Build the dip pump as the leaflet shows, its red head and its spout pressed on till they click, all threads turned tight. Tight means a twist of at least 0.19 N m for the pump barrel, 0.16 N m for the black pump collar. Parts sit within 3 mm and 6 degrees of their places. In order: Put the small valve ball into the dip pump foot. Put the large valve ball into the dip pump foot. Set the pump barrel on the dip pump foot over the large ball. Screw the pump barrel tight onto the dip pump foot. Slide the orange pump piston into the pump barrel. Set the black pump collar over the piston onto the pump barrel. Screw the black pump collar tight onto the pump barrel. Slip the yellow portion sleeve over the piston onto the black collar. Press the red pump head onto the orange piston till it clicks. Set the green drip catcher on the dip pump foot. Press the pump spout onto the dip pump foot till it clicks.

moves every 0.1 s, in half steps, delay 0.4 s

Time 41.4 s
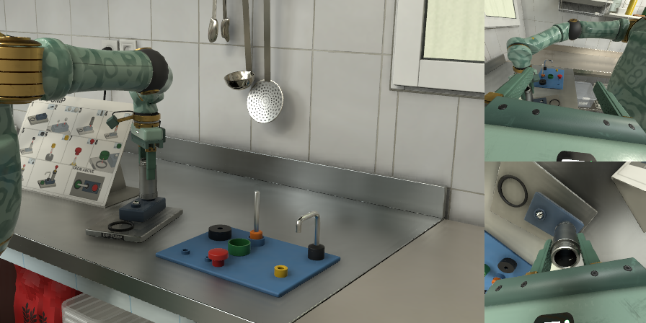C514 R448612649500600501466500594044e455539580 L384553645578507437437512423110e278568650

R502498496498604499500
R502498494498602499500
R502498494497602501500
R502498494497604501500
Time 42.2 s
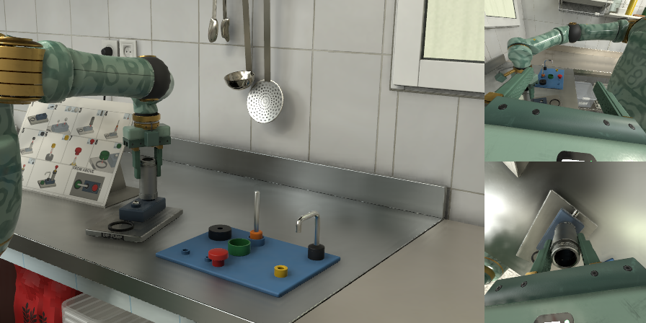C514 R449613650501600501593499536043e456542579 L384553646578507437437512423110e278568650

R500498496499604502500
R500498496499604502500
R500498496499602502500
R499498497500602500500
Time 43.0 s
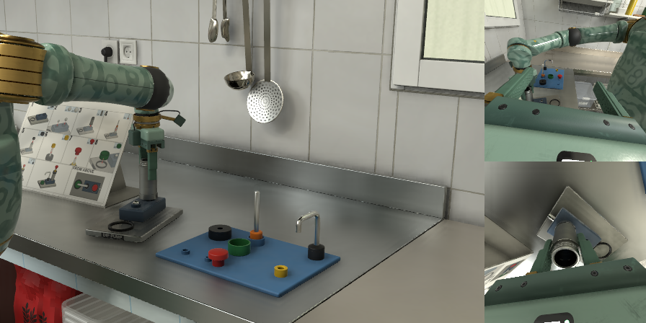C514 R449613649501600501539500408043e455547578 L384553646578507437437512423110e278567650

R498496499498604499500
R498496499499602502500
R500496500499598502500
R500496500499582502500e494516499
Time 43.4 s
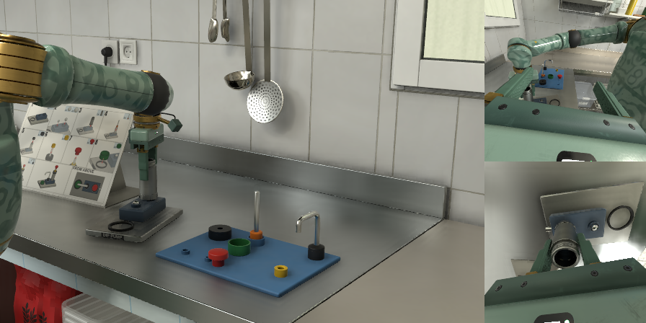C514 R449613649501600501464501407043e455550577 L384553645578507437437512423110e278567650

R500496500499558502500
R500496500499532502500
hold
hold
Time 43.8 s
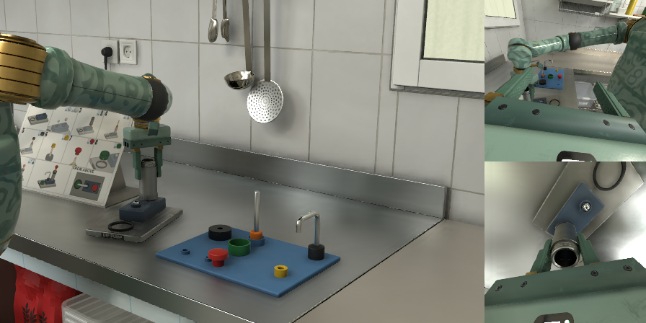C514 R449613649501600501409501458043e455552577 L384553645578507437437512423110e278567650

R500496500499478502511
R500496500499452502500
R500498500499426502500
R498500499500408500500
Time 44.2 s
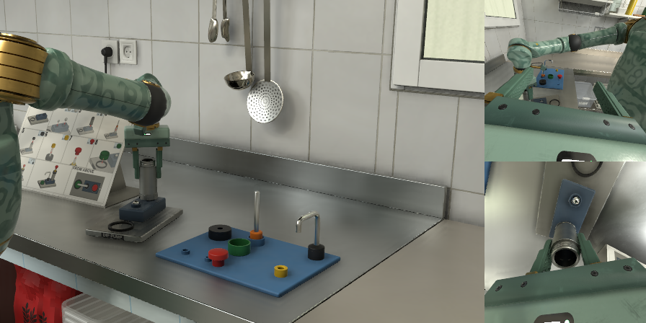C514 R449613649501600500401501485043e454554577 L384553645578507437437512423110e278567650

R498500499500398500500
R499498497500396500500
R499498497502398501500
R500500500502398501500
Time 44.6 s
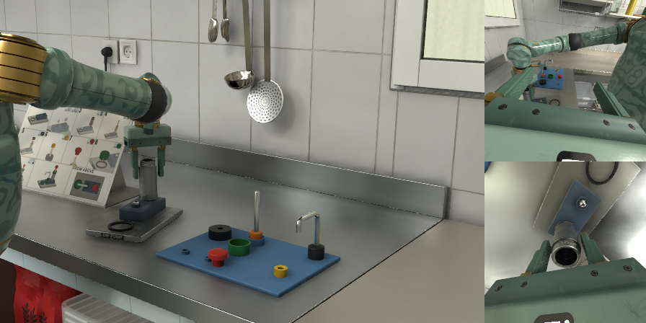C514 R449613649501600500411501455054e454553577 L384553645578507437437512423110e278567650

R501500498500398500500
R499500497500398500500
R500498500500398500500
R500498500500398500500
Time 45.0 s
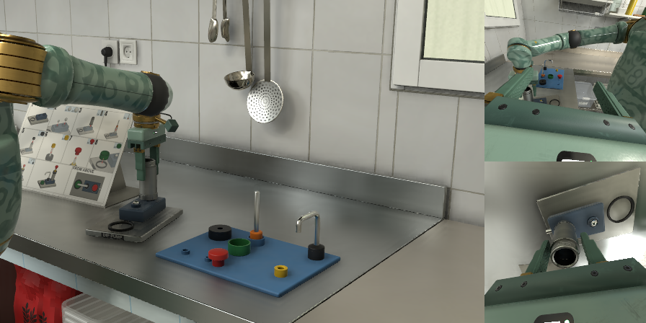C514 R449613649501600501467501405054e455549577 L384553645578507437437512423110e278567650

R498498499502398501500
R499500497502398501500
R501500498500398500500
R501498498500398500500e498496504
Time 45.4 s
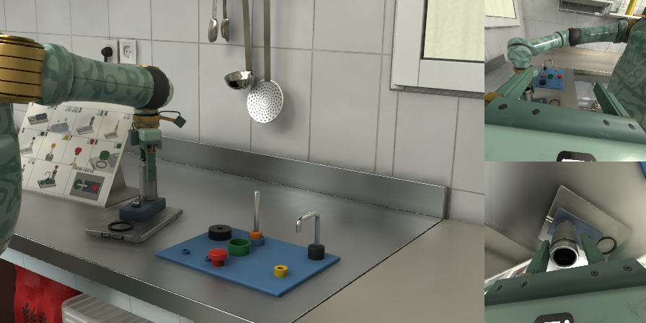C514 R449613649501600500542500409054e455546578 L384553645578507437437512423110e278567650

R498498499500396500500
R498500499499396502500
R500500500501398503500
R499500497502398501500
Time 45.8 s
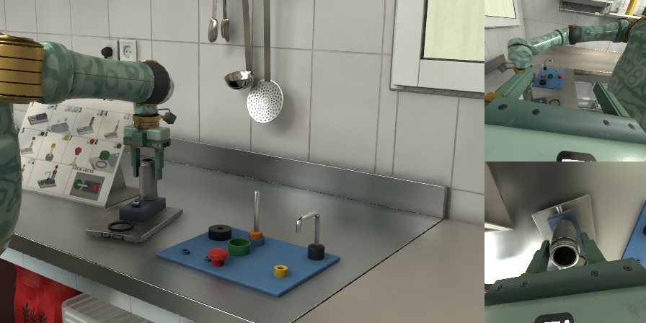C514 R449613649501600500593499464054e456544579 L384553645578507437437512423110e278567650

R501498498500398500500
R500498500500398500500
R498500499500398500500
R498500499502398501500
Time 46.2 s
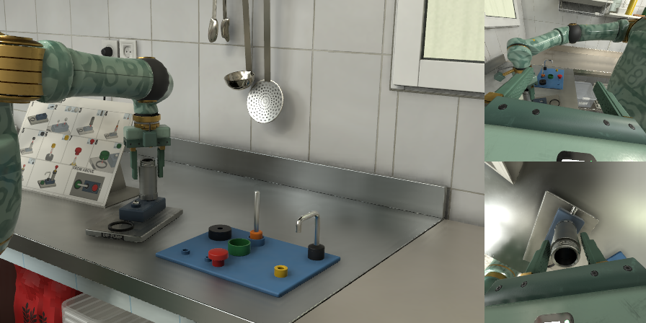C514 R449613649500600500587499549054e456542579 L384553645578507437437512423110e278567650

R499498497501398503500
R501498498499398502500
R500500500500398500500
R498500499500400500500
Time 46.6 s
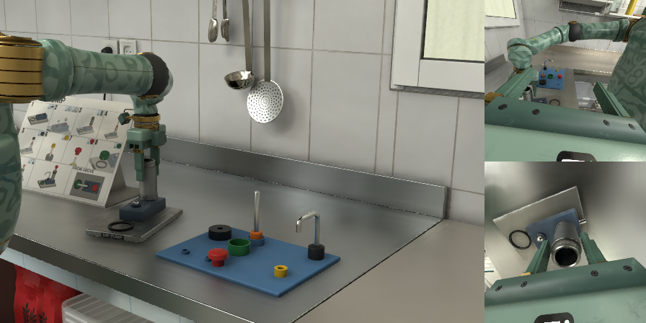C514 R448613649501600500529499596054e455540579 L384553645578507437437512423110e278567650

R499498497500418500500
R501498498500442500500
R501500498500470500500
R500500500500490500500
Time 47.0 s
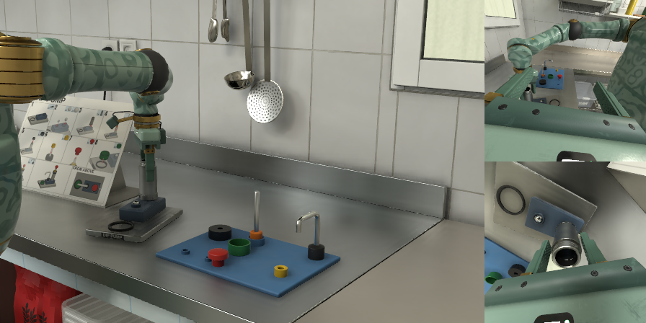C514 R448613649501600500463500593054e455539580 L384553645578507437437512423110e278567650

hold
hold
R498498499500522500484
R498498499500548500500
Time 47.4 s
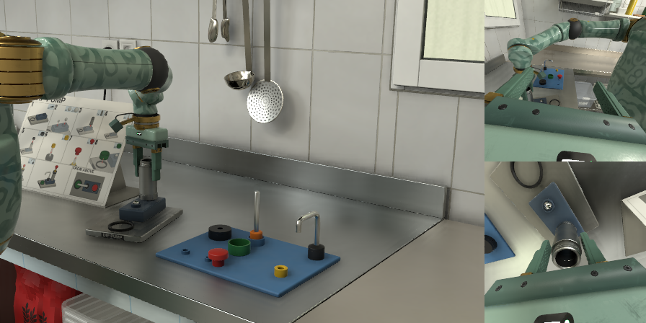C514 R448613649501600500426501567054e455538580 L384553645578507437437512423110e278567650

R501498498500574500500e504512495
R501498498500592500500
R502498496500600500493
R502498496498602499504
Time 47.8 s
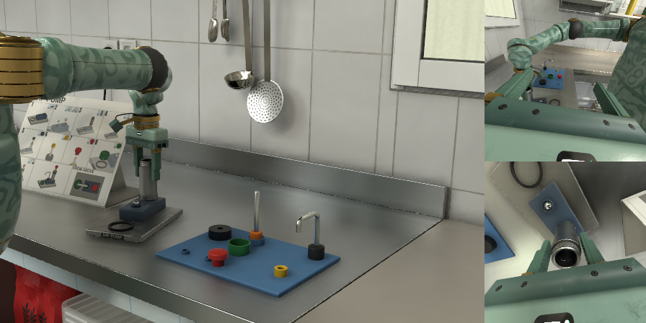C514 R448613649501600500429501571044e455538580 L384553645578507437437512423110e278567650

R502498496498602499500
R502498494498604499500
R502498494498604499500
R502498494498604499500
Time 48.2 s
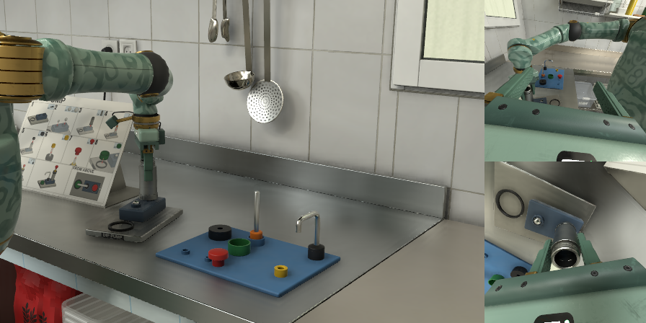C514 R448613649500600501485499599044e455540579 L384553646578507437437512423110e278567650

R501498494498602499500
R501498494497602501500
R498498495497602501500
R498498495497604501500
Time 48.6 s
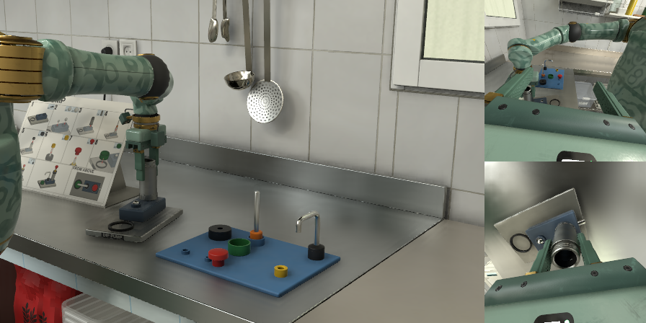C514 R448613650501600501566499575044e456542579 L384553646578507437437512423110e278567650

R498498495497604501500
R498498495497602501500
R498498495497602501500e500516496
R498498495499602502500
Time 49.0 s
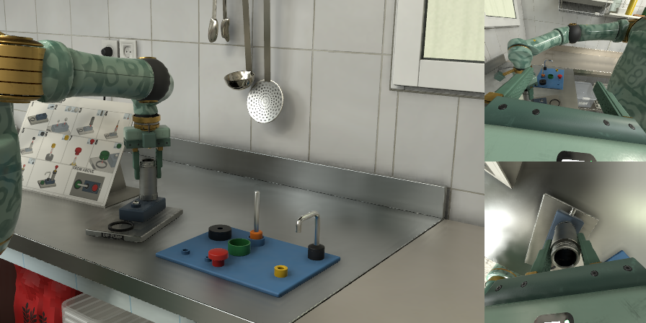C514 R449613650501600501598499518043e456543579 L384553646578507437437512423110e278567650

R498498495499602502500
R497496497500604500500
R497496497500604500500
R497496497500602500500
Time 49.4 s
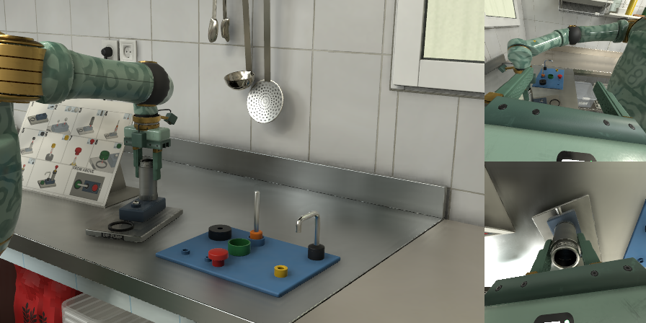C514 R449614649501600501583499444043e455545578 L384553646578507437437512423110e278567650

R497496497499602502500
R497496497499602502500
R499496497499602502500
R499496497499602502500
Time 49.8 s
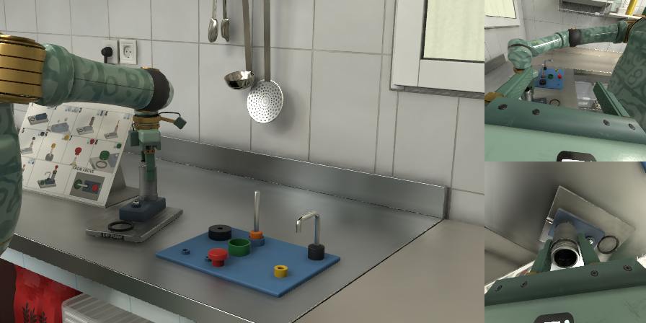C514 R449614649501600501520500402043e455548578 L384553646578507437437512423110e278567650

R499496497497604501500
R499496497497600501500
R498496499499582502500
R498496499499558502500
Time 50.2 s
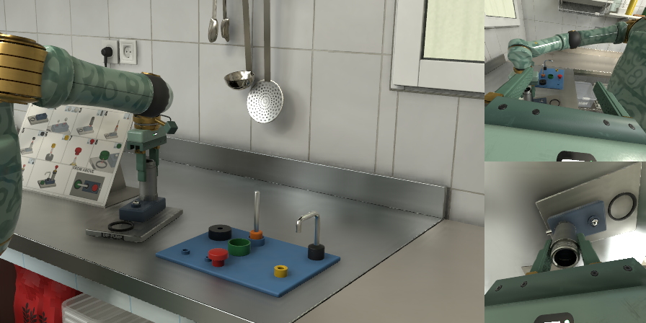C514 R449614649501600501446501416043e455551577 L384553646578507437437512423110e278567650

R498496499499530502500
R499496497499510502500
hold
hold
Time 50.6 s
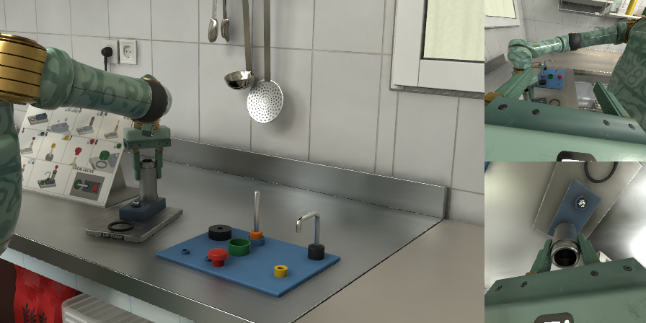C514 R449614649501600501404501471043e454553577 L384553645578507437437512423110e278567650

hold
hold
R499494497
hold
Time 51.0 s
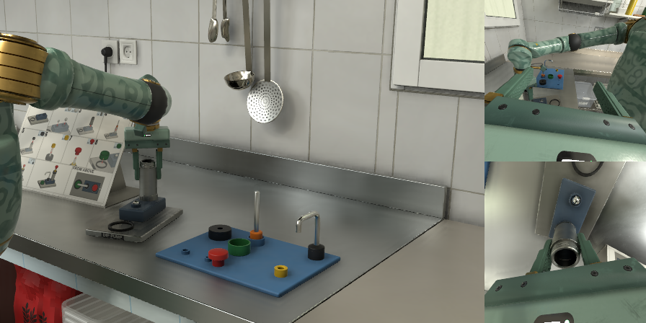C514 R449614649501600501401501485043e454554577 L384553646578507437437512423110e278567650

hold
R499492497499478502511e498500499
R499492497499454502500
R499498497500428500500
R499502497500408500500
R499500497500400500500
R500500500500398500500
R501500498500398500500
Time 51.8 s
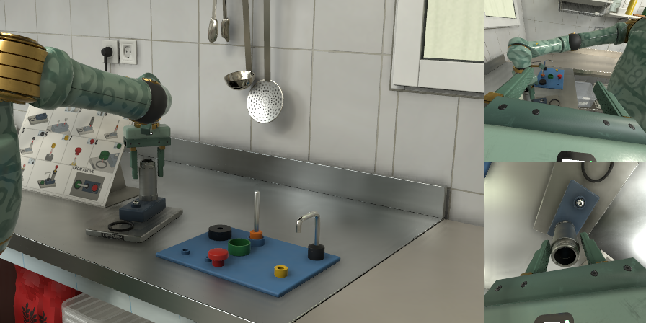C514 R448613649501600500407501462054e454553577 L384553645578507437437512423110e278567650

R499500497500398500500
R500498500500396500500
R500498500500396500500
R500498500502398501500
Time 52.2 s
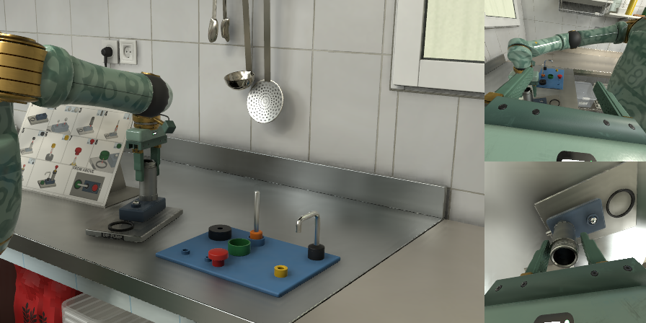C514 R448613649501600500458501409054e455550577 L384553645578507437437512423110e278567650

R499500497501398503500
R499500497500398500500
R501498498500398500500
R500500500500398500500
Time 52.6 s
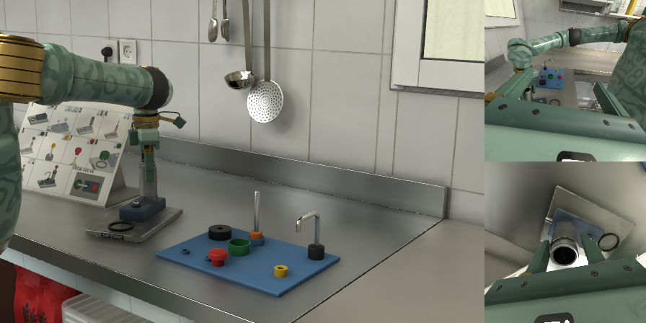C514 R448613649501600500534500406054e455547578 L384553645578507437437512423110e278567650

R500500500502398501500
R498498499502398501500e503498499
R499498497500398500500
R499500497499398502500
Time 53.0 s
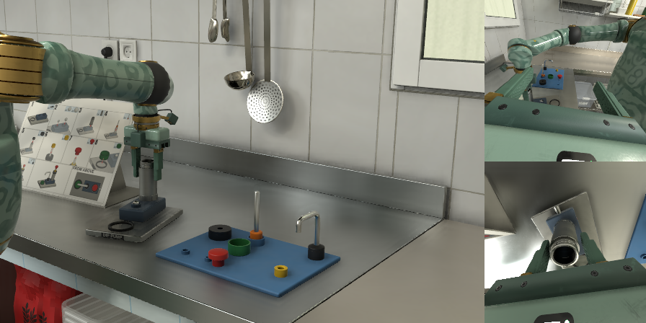C514 R449613649501600500590499456054e456544578 L384553645578507437437512423110e278567650

R500500500499398502500
R500500500502398501500
R500498500502398501500
R501498498500398500500
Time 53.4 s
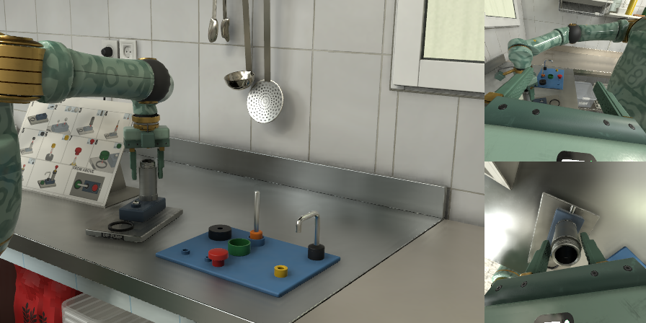C514 R448613649501600500595499531054e456543579 L384553645578507437437512423110e278567650

R499498497500396500500
R498498499500396500500
R500500500499398502500
R500500500501398503500
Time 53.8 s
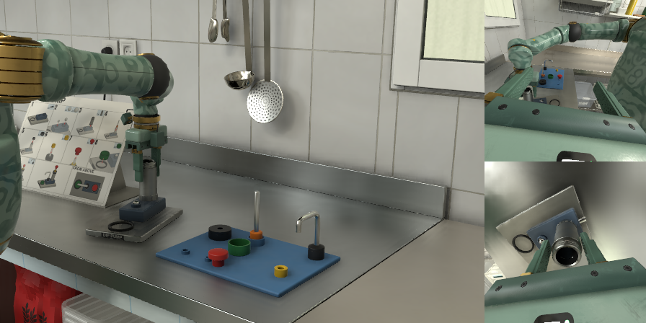C514 R448613649501600500547499588054e456541579 L384553645578507437437512423110e278567650

R499500497502402501500
R501498498500420500500
R500498500500442500500
R500498500500468500500
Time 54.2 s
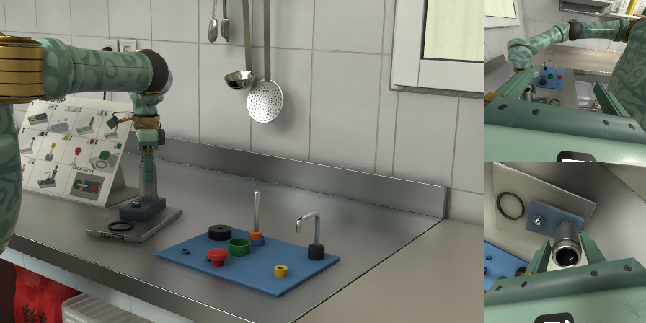C514 R448613649501600500472500596054e455539580 L384553645578507437437512423110e278567650

hold
hold
hold
hold
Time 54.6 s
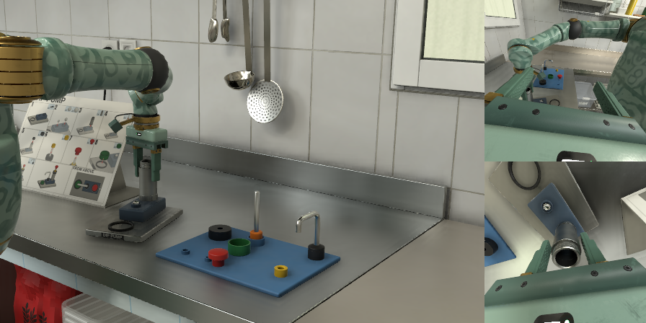C514 R448613649501600500426500567054e455538580 L384553645578507437437512423110e278567650

hold
R500502500
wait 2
R498500499
hold
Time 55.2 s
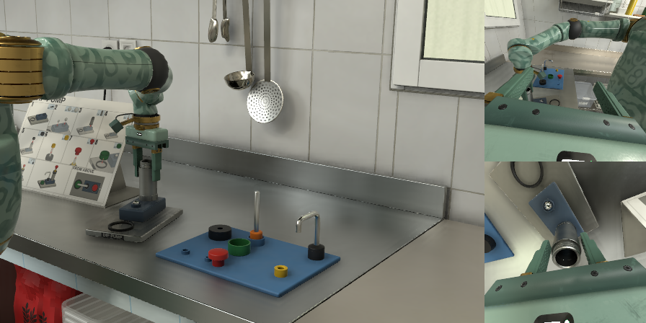C514 R448613649501600500425500567054e455538580 L384553645578507437437512423110e278567650

R500500500500504500481
R501498498500522500500
R501498498500544500500
R501498498500570500500
R501498498500592500500
R501498498498602499500e502512496
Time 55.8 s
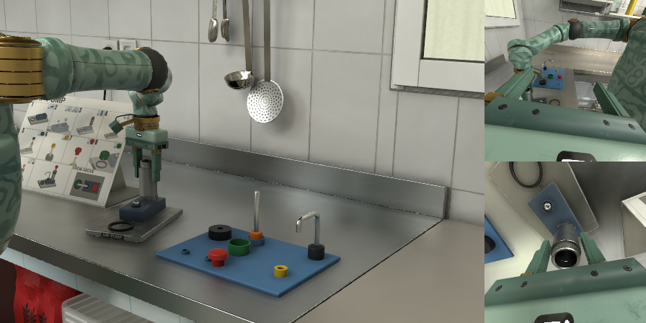C514 R448614649501600500426500567044e455538580 L384553645578507437437512423110e278567650

R502498496498604499500
R502498496498604499500
R502498494498604499500
R502498494498604499500
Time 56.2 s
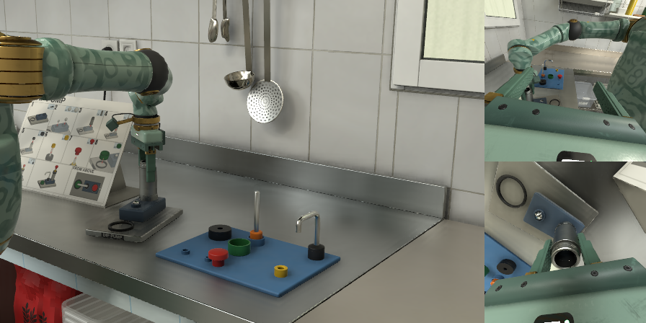C514 R448614649500600501467500594044e455539580 L384553646578507437437512423110e278567650

R501498494498604499500
R501498494498604499500
R501498494497604501500
R499498491497604501500
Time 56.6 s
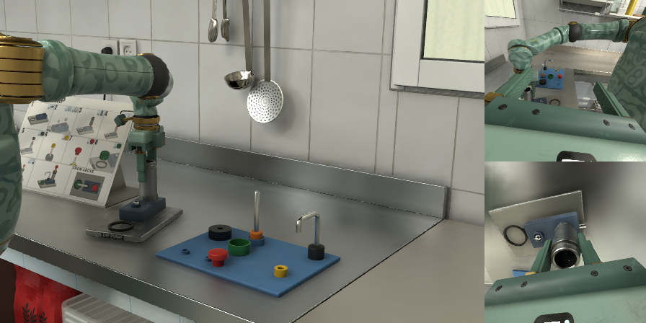C514 R448614650500600501542499591044e455541579 L384553646578507437437512423110e278568650

R499498491497602501500
R499498493497602501500
R497498492497604501500
R497498492497604501500e499516497
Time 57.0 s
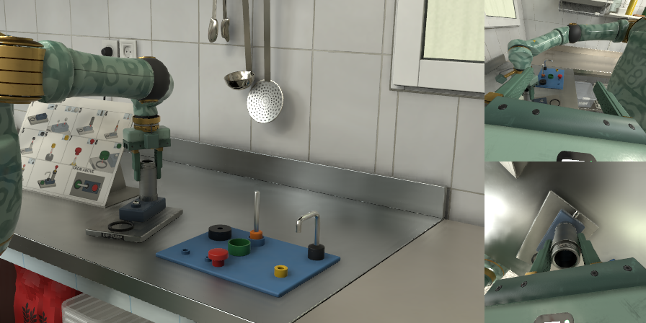C514 R448614650501600502594499535044e455543579 L384553646578507437437512423110e278567650

R498498495497604501500
R497496497499604502500
R499496497500602500500
R499496497500602500490
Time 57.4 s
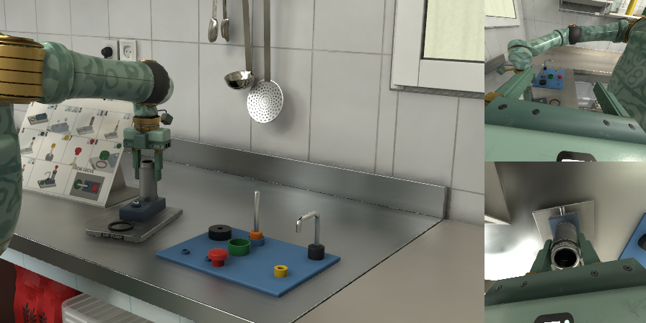C514 R449614649501600501587499450044e455546578 L384553646578507437437512423110e278567650

R499496497500602500500
R499496497500594500500
R499496497500582500500
R499496497500566500500
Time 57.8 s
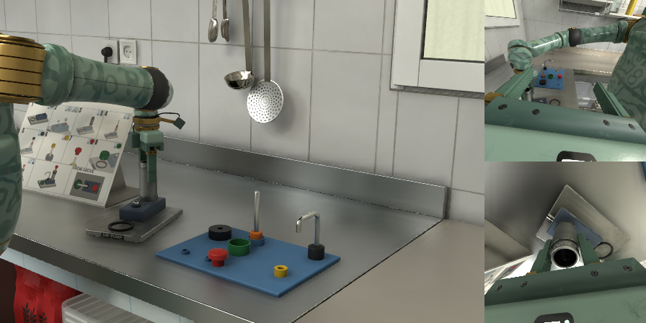C514 R449615649501600500537500407043e455548578 L384553646578507437437512423110e278567650

R499496497500552500500
R499496497498542499500
R499496497499530502500
R499496497499516502500
